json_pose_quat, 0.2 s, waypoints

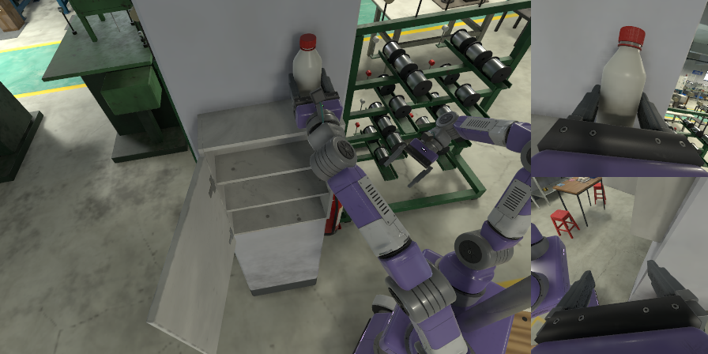R 337 -268 1322, 32 78 -54, 95 -27 18, 94. L 585 -50 1749, 70 -70 17, -71 -71 0, 63. Camera 279 473 2168, 41 -45 -79, -80 -59 -8
{"right": {"position": [0.337, -0.268, 1.322], "rotation": [0.222, -0.675, -0.561, -0.425], "gripper": 0.094}, "left": {"position": [0.585, -0.050, 1.749], "rotation": [0.293, 0.595, -0.246, 0.707], "gripper": 0.063}}

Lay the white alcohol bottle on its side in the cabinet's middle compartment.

{"left": {"position": [0.586, -0.050, 1.759], "rotation": [0.292, 0.595, -0.244, 0.708], "gripper": 0.053}}
